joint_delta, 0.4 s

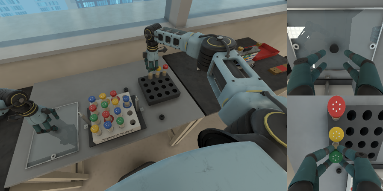R joints 87 38 -97 53 -87 82 22, 605 -332 127, 0 0 -100, -99 13 0, 5, tips 19 -9 130, 19 12 130, -19 15 130, -19 -12 130. L joints 95 45 -119 85 -83 65 28, 524 270 68, 0 0 -100, 99 -15 0, 43, tips 19 29 131, 19 -30 131, -19 -30 131, -19 30 131. Torso joints 739. Base. Camera 121 -34 610, 53 -27 -81, -45 -89 0

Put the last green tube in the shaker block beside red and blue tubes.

R557520513606502559586495t500511495i500483492m500482493r500518491 L500500500500500500500501t500500500i500500500m500500500r500500500 B500500500
